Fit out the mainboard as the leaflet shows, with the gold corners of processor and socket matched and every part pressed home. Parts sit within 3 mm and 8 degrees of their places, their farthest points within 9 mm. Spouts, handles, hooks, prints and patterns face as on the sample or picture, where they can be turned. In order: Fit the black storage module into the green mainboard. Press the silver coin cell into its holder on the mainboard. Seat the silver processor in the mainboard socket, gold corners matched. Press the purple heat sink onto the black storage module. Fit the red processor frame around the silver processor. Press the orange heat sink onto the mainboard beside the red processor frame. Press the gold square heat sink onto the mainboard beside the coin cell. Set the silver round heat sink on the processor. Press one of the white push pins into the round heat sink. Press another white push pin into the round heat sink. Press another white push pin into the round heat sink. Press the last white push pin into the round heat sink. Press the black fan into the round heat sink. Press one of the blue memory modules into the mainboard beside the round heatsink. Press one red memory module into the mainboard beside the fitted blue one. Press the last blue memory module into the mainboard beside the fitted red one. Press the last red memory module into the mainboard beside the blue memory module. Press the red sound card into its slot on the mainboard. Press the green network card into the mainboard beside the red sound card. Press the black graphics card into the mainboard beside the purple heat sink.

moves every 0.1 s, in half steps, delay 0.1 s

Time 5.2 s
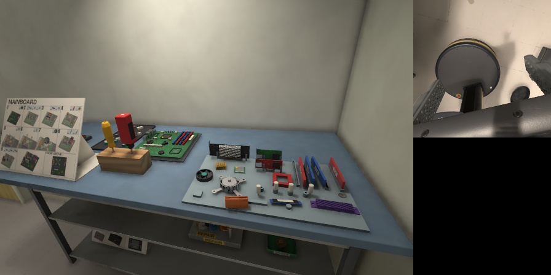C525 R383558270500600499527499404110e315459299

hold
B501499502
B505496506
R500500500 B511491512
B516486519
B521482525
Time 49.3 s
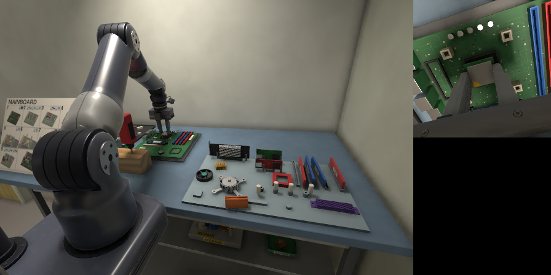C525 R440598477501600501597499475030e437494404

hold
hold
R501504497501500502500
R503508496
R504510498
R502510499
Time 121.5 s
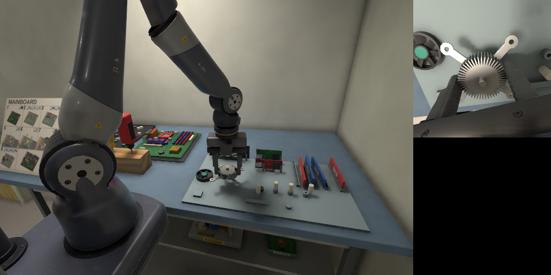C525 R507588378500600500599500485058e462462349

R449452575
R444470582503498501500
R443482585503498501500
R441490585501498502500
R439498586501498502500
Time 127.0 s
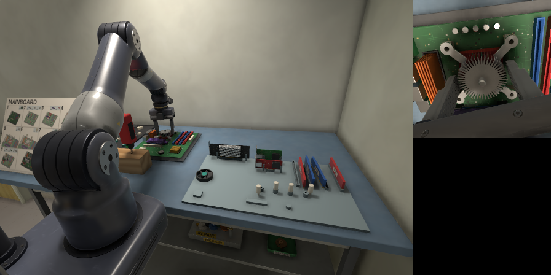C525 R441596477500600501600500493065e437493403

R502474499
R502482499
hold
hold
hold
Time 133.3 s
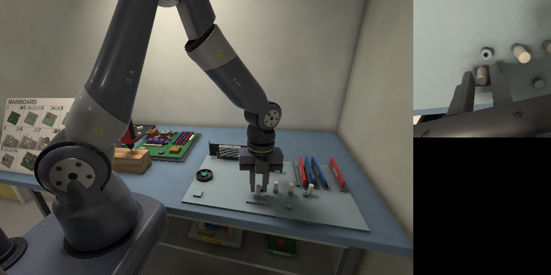C525 R530600362501600500599499490013e484472347

hold
R498498501
hold
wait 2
R500490500
R500480500
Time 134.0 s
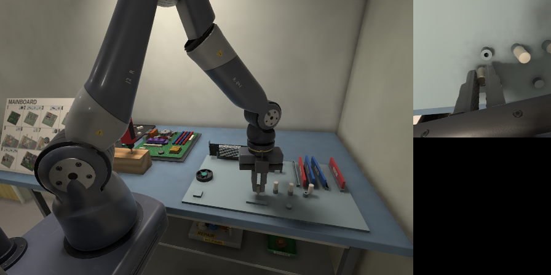C525 R530599362501600500599499490011e483471346

R498464501
R496450505
R489436517
R478430535
R464434555
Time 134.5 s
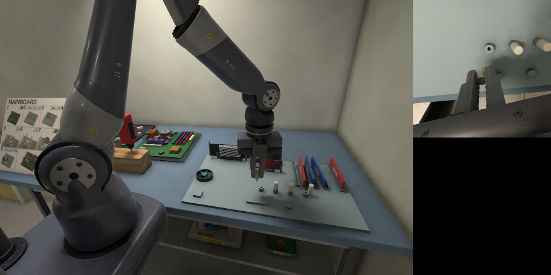C525 R528584367501600500599499490011e472465345

R453448570
R446464581
R443478585
R442490587501498502500
R442496587
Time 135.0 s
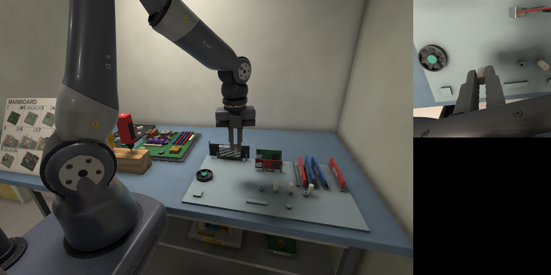C525 R513575389501600500600499490011e462462350

R444498586
R445500588
R443500589
R440500588
R442500587503498501500
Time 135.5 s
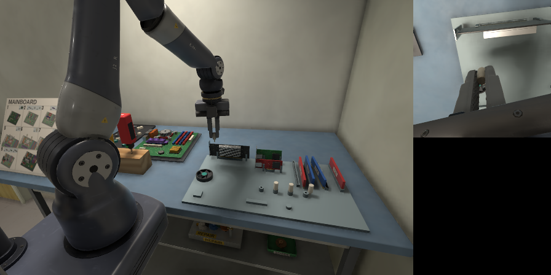C525 R498575413501600500600499490011e457463360

R444500586
R445500588
R444500586
R442500587
R442498587
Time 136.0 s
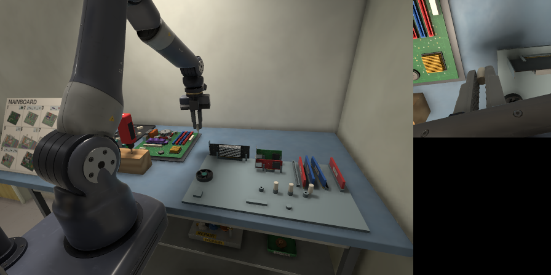C525 R482575438500600500600500491011e453469373

R445498588
R444500586501498502500
R442502587
R443502589
R446508585502498499500
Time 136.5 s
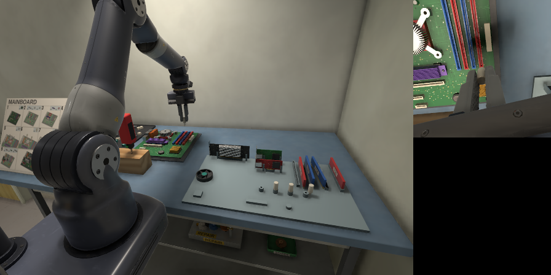C525 R466575462500600500600500492011e448478389

R445516584
R447528580
R455540569
R467550549
R481550528
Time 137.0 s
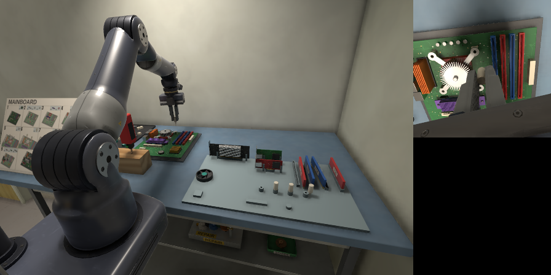C525 R453585482500600500600500493011e443494404

R492536511
R501520502
R503510496
hold
hold
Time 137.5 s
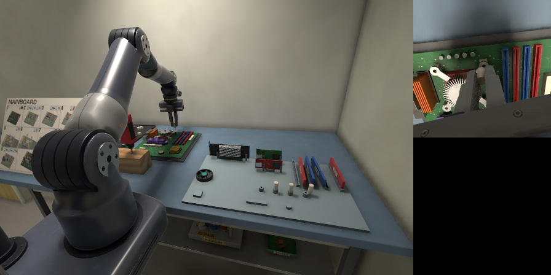C525 R452591484500600501600500493011e443498406

R502498499
hold
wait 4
R502496495
hold
hold
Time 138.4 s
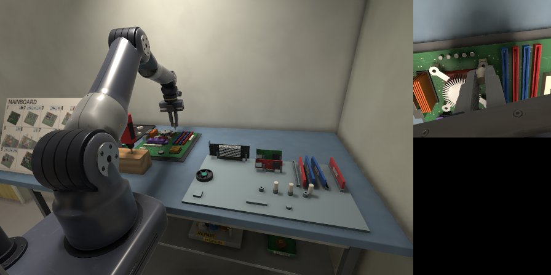C525 R452591484500600501600500493011e443497406

hold
R501506497
R503512496
R503514496
R503510496
R501504497
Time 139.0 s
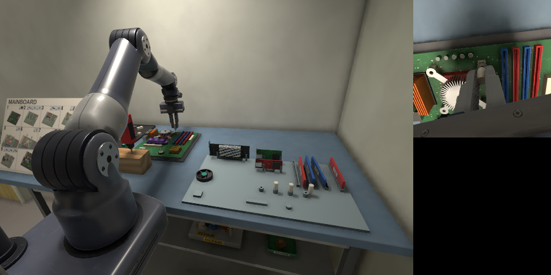C525 R453593483500600501600500493011e443498406

hold
hold
R499506498
R499512498
R499516498
R502518499
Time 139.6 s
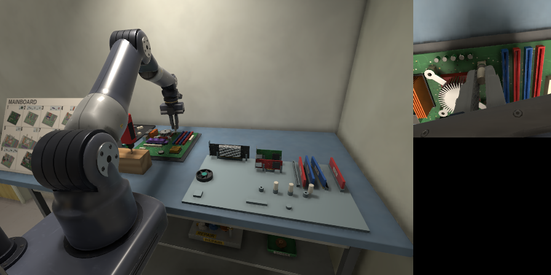C525 R453594483500600501600500493011e443499407

R502524499
R501528497
R501528497
R501534497
R501540497
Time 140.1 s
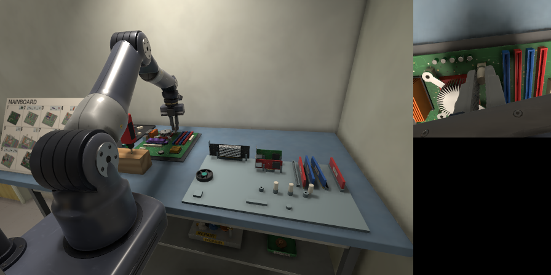C525 R453596483500600501600500493011e443500407

R501546497
hold
hold
R501524497
R501506497500500500500
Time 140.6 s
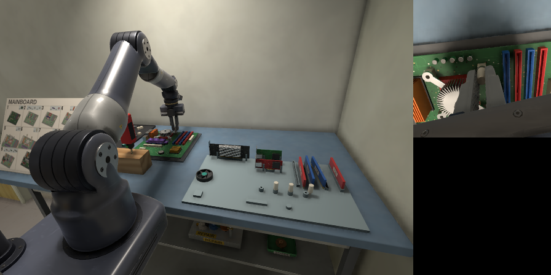C525 R453596483500600502600500493011e443500407

R501502497
hold
hold
R501502497500500500510
R501502497500500500506
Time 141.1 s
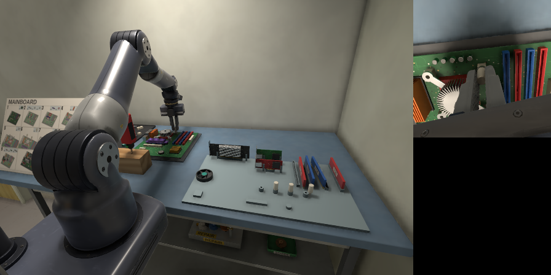C525 R453596483500600502600500493011e443499407

hold
hold
hold
hold
R500486500
R502474499
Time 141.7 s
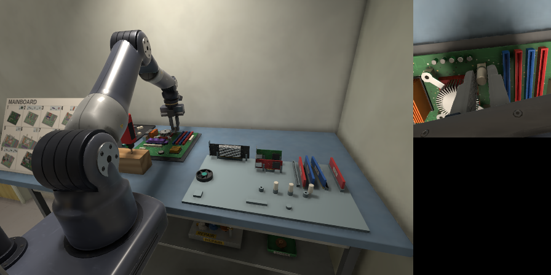C525 R453595483500600502600500493017e443499407

R501470497
R501472497
R499482498
hold
R501500497
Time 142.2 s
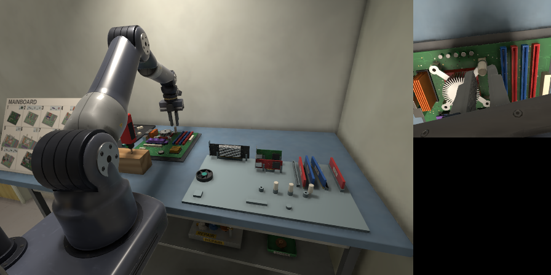C525 R452590483501600502600500493017e443497405

hold
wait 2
R503490496500500500507
R507480492
R520470478
R534468462501502502500
